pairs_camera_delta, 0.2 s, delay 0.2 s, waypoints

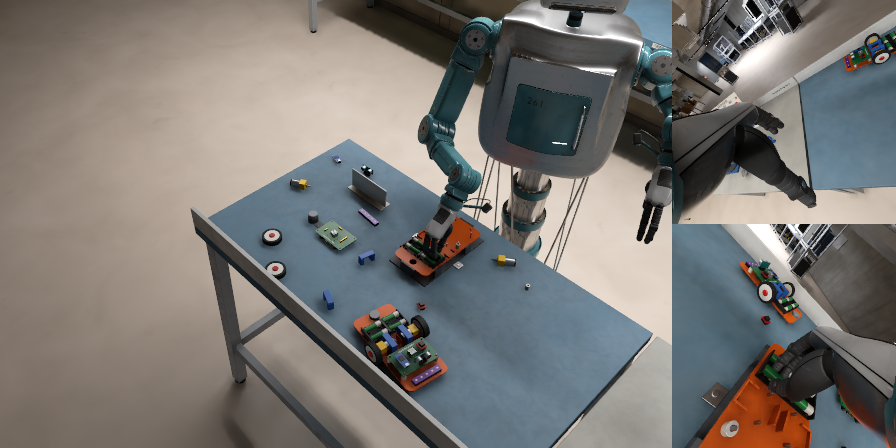R 277 78 1842, -3 74 67, -72 46 -53, 9, tips 15 32 124, 24 57 125, 7 56 125. L 721 -8 1537, 0 72 69, 38 -64 67, 96, tips 15 12 123, 21 -106 124, 4 -106 125. Base. Camera 1389, 0 -72 -69

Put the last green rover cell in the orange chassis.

R: position x=-1 y=+1 z=+3 rotation rx=+0.5 ry=+0.2 rz=-0.1 grip=+6 thumb thumb_x=+0 thumb_y=-3 thumb_z=+0 index index_x=+0 index_y=+4 index_z=+0 middle middle_x=+0 middle_y=+3 middle_z=+0 | L: position x=+0 y=+0 z=+0 | base forward=+0 left=+0 turn_left=+0.0
